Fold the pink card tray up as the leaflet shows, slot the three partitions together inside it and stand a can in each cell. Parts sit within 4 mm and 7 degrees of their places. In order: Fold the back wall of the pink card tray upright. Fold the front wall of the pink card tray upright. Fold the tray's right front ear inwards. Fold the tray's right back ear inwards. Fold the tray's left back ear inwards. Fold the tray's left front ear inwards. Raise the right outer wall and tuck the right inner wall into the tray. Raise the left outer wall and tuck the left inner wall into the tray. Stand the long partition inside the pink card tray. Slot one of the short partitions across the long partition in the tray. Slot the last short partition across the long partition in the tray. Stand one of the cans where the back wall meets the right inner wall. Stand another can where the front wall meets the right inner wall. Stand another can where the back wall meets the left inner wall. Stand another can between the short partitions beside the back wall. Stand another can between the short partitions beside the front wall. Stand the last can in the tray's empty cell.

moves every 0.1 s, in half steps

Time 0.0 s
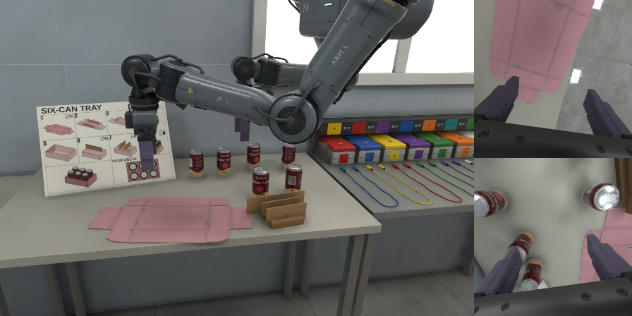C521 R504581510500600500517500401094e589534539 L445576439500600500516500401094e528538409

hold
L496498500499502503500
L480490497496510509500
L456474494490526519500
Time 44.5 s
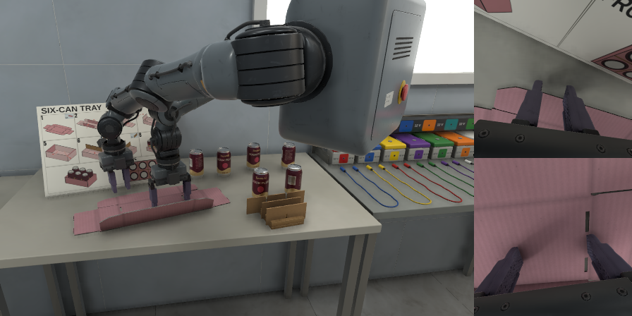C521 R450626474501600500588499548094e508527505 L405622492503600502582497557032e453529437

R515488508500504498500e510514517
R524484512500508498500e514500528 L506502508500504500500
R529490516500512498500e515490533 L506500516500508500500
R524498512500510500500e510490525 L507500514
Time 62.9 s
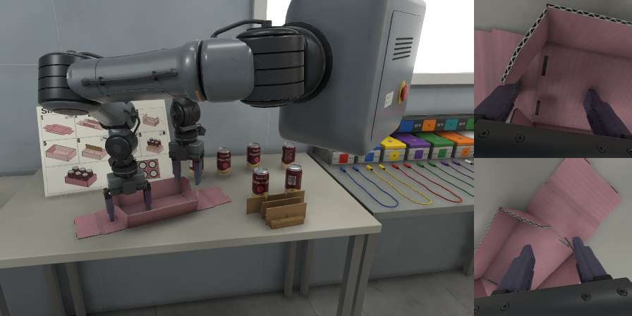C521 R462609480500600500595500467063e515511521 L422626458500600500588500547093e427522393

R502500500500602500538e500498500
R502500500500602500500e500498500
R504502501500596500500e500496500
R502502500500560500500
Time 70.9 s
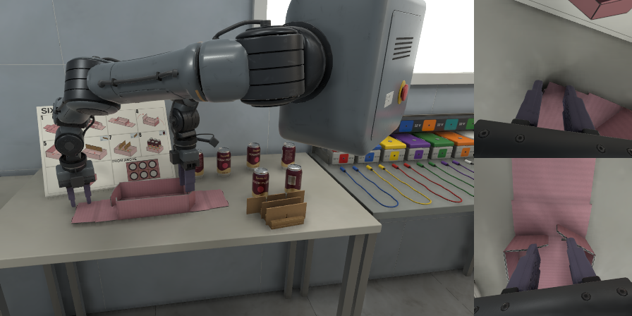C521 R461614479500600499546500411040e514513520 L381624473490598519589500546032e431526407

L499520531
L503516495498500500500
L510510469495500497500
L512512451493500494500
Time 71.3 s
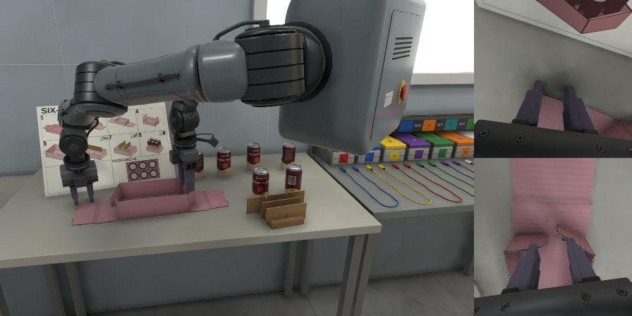C521 R461614479500600499547499412040e514513520 L381625476489597520589501546032e433527409

L514512446491500494500
L516512446489500495500
L517512447489500495500
L517512449489500495500
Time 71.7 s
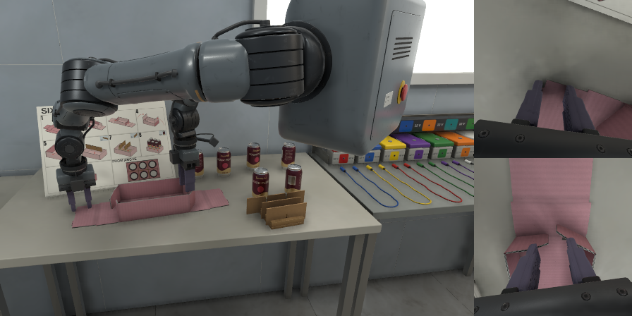C521 R461614479500600500547500412040e514513520 L383625466493599514589500546032e430525403

L514510452489500495500
L507500454489500495500
L500488451489500495500
L496488433491500494500
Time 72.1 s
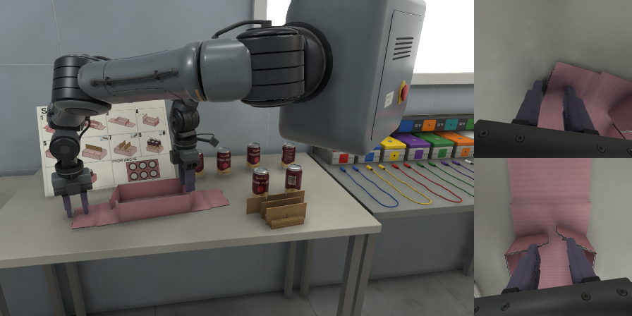C521 R462614479500600500547500412040e514513520 L384625457496600506589500546032e428523400

L496498410491500494500
L497504413491500496500
L500504436493500496500
L502502468
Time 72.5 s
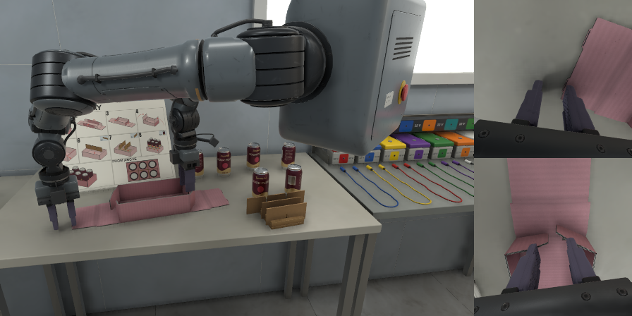C521 R462614479500600500547500412040e514513520 L383624440500600501589500546032e426521389

L501502488498500500500
hold
hold
R500510500500508500506 L488500524500510500500
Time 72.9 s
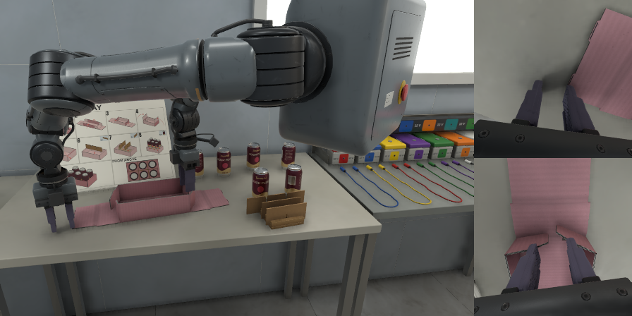C521 R462614479500600500547500412040e514513520 L383624439500600500589500546032e426521388

R498508500500514500512 L473500549500518500500
R496508501500516502500 L469500558500520500500
R496508499500516502518 L472500547498518500500
R499510498500514500500 L484500529500512500500
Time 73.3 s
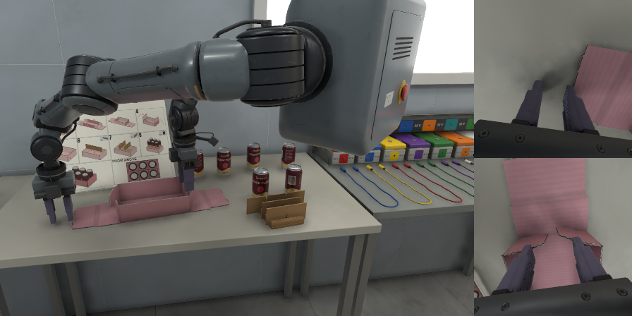C521 R461612479500600500538500408056e514513520 L378624448500600500594500535032e432526408

R501512496500512500500 L496500509
hold
hold
hold
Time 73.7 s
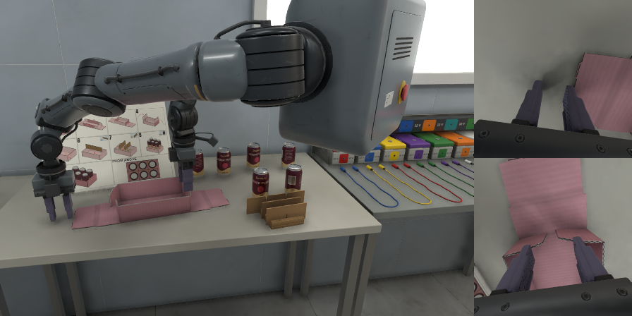C521 R461612479500600500533500405057e514514520 L376624451500600500595500532032e433526411

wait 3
L500500498
hold
L500500498
hold
hold
R502514499 L500512500
L502522500
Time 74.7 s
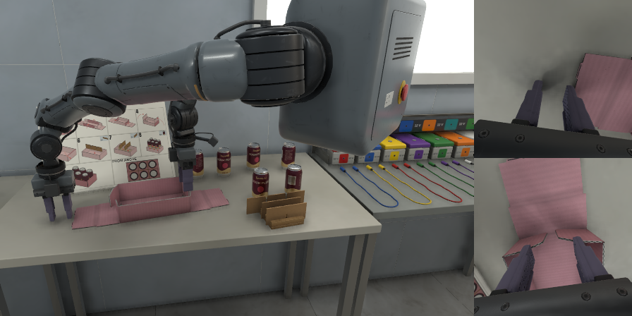C521 R461612479500600500533500405057e514514520 L376625451500600500595500532032e433527411

R502516500 L512518503
L517504504
L516494504
L510486502
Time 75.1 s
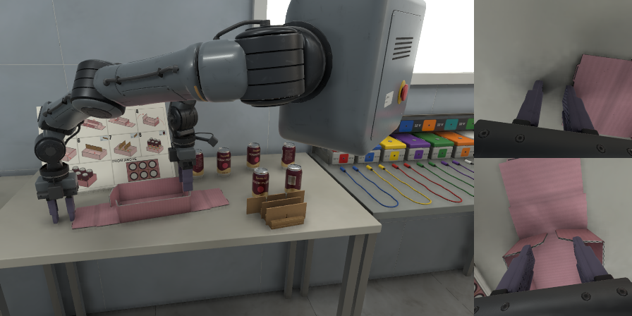C521 R460612479500600500532500405057e514514520 L377626451499600500595501532031e433527409

L512480503
L516476504
L519472507
L523472508
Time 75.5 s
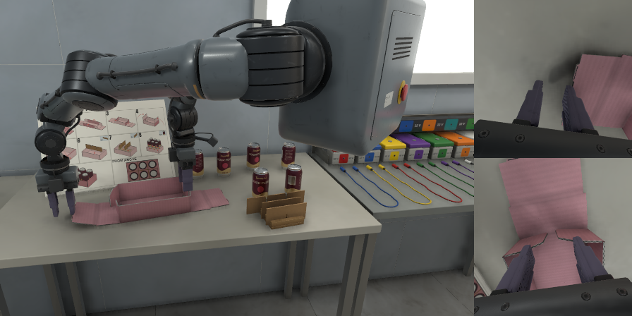C521 R460612479500600500532500405057e514514520 L379620452499600500595501532030e430522406

L531472510
L536474511
L542478515
L546484516
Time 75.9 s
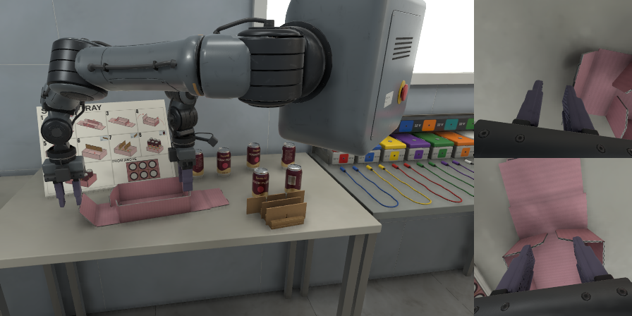C521 R460612479500600500532500405057e514514520 L384614454499600500595501532031e428517401

L546498516
L540510512
L529526507
L516540504
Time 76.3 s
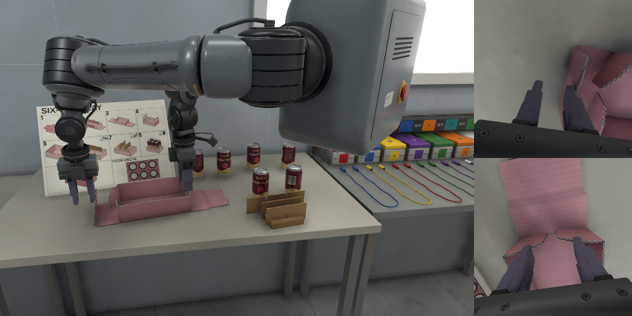C521 R460612479500600500532500405057e514514520 L392615456500600500595500532031e427517399

L500550498
L489552493
L489546493
L499532498
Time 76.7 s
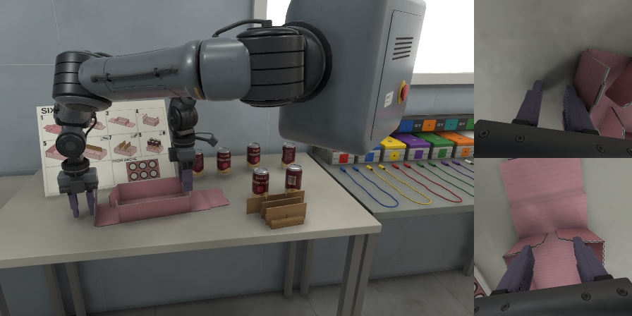C521 R460612479500600500532500405057e514514520 L390625456500600500595500532031e429523402

L504514501
L510504502
L510498502502500490500
L510492500506500477500
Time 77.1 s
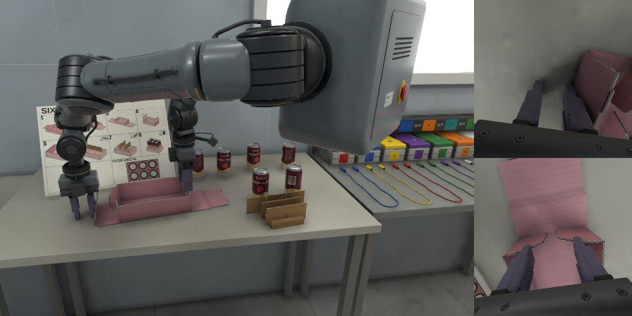C521 R460612479500600500532500405057e514514520 L391626456503600501595497532031e430524403

L510488500510500469500
L512486501511500466500
L518482502511500464500e532520562
R502516499500502500496 L521476507513500466500e532522553
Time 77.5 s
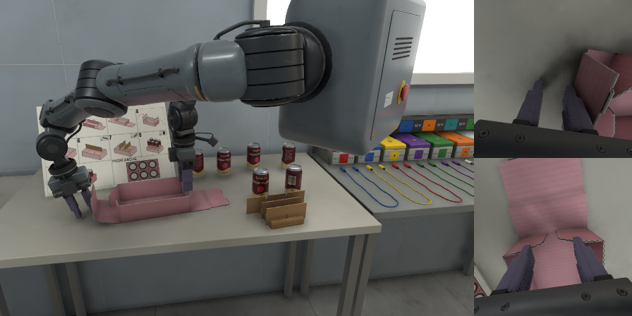C521 R460612479500600500532500405057e514514520 L392623456527596509591472531031e434528413

R503516497 L526474513513502466500e521516532
R503518495498502501491 L533474515513502464500e510512511
R503518495498502501500 L540476512511500464500
R501518496498502500493 L543482511511500464500
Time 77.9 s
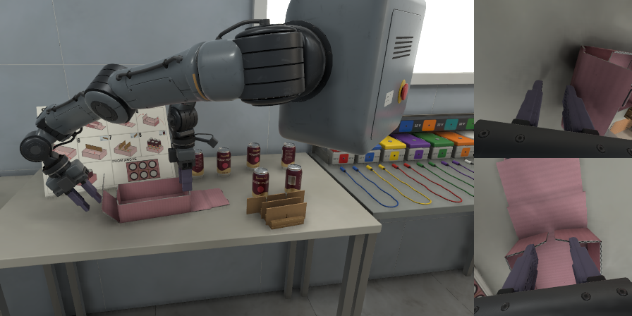C521 R460613479500600500531500405047e514514519 L398617459550585517580447527031e437531417

L545488511513500466500
R501516496 L541492510512498470500
L526484504516488485500e475476461
L514476501520480501500e448442419
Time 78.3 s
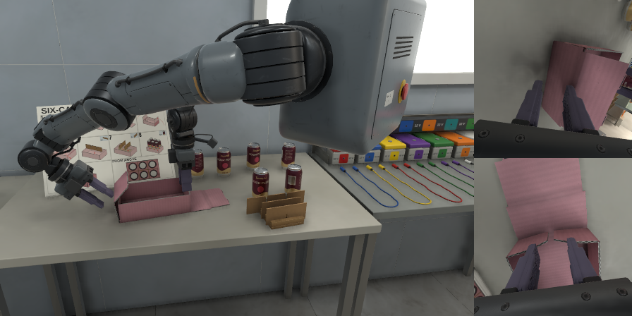C521 R460613479500600500530500405041e513515519 L406615461565571527567430523032e435531412

L517478506516484510500e448450394
L529490516511488515500
L531496526509488523500
L522500526507488531500
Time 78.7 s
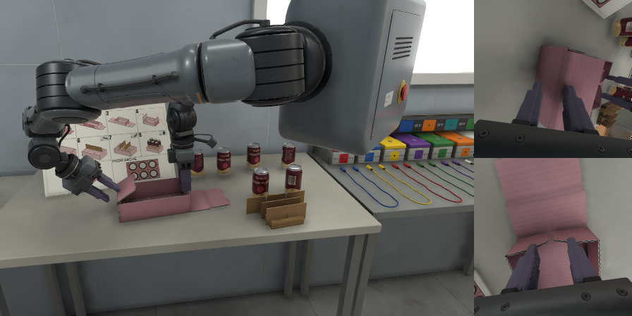C521 R460613479500600500530500405041e513515519 L410611464552575541573436524032e426525388

L519504530508488535500
L513510524507490537500
L506512518505490536500
L502512517505490536500
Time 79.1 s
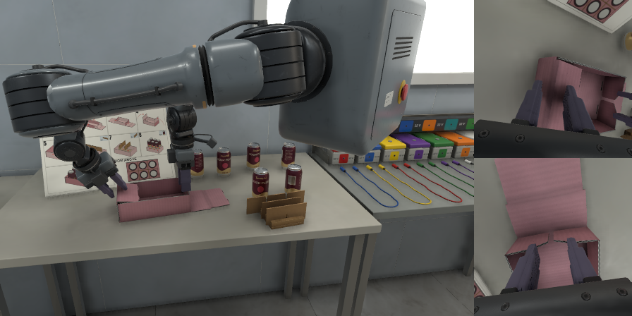C521 R460613479500600500530500405041e514515519 L412612469527584548586457528032e426526373

L500516515507492537500
L500520515509494537500
L500522515510494535500
L503526513510496535500
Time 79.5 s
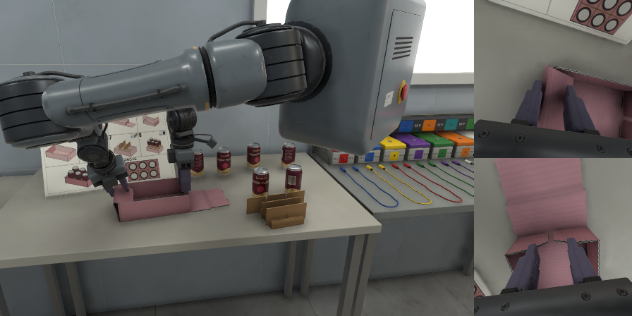C521 R460613479500600500530500405041e514515519 L411613473500584554593480530033e427528366

L500532510510496535500
L499540506510496533500
L497538503508498525500
hold
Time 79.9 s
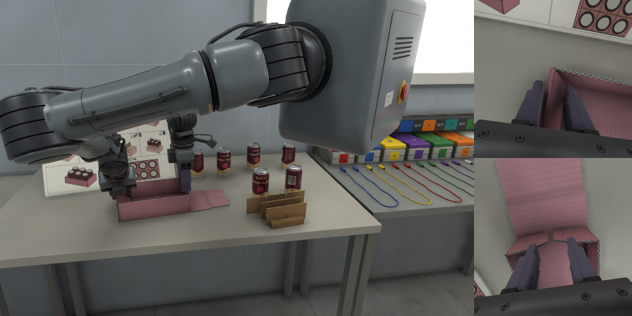C521 R460613479500600500530500405041e514515519 L411618475481577561595499531032e428533364

hold
hold
R505508497500500500512 L494512500500502502500
R505504497 L489518503500504502481
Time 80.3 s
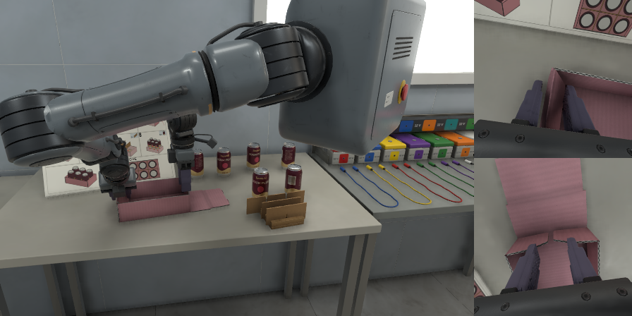C521 R460613479500600500530500405042e514515519 L410619475480577561595500531032e428534364

R502504499 L491514502
R500504498
hold
hold
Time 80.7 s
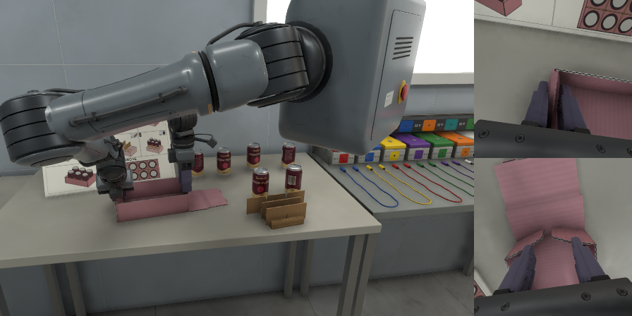C521 R460613479500600500530500405053e514515519 L409620475481577561595500530018e428534365

hold
L504508499
L504514499500500500495
L504522501
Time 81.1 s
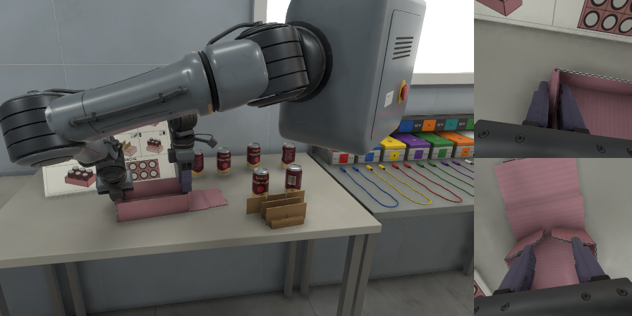C521 R460613479500600500530500405053e514515519 L409620475481577561595500530017e428534365

L506530501
L508534500
hold
hold
